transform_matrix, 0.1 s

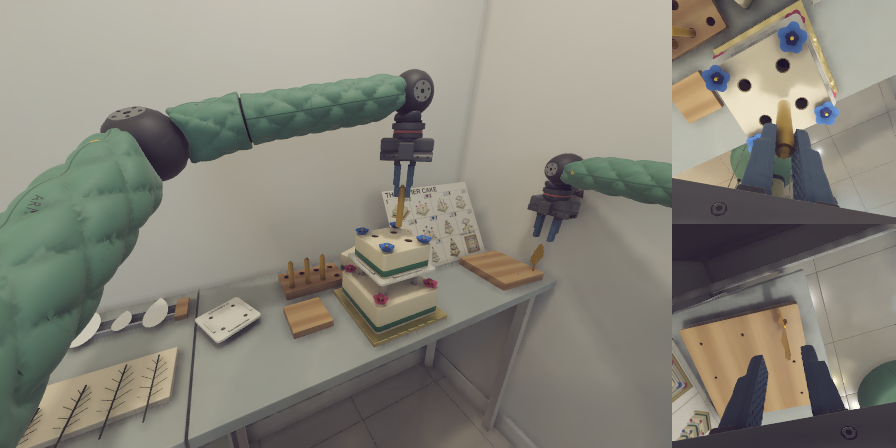R 933 -599 153, 0 0 -100, -91 -41 0, 30. L 749 -110 331, 0 1 -100, -19 -98 -1, 15. Base. Head 4 20. Camera 156 2 467, 93 7 -35, 8 -100 0
right matrix: 0.415 -0.910 0.001 0.933 -0.910 -0.415 0.001 -0.599 0.000 -0.001 -1.000 0.153; gripper: 0.030
left matrix: 0.982 -0.188 0.002 0.749 -0.188 -0.982 0.007 -0.110 0.001 -0.007 -1.000 0.331; gripper: 0.015
base: 0.000 0.000 0.000
head: 0.076 0.346

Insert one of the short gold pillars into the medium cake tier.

right matrix: 0.415 -0.910 0.001 0.934 -0.910 -0.415 0.000 -0.599 0.000 -0.001 -1.000 0.153
left matrix: 0.982 -0.187 0.000 0.747 -0.187 -0.982 0.004 -0.113 -0.001 -0.003 -1.000 0.322; gripper: 0.010
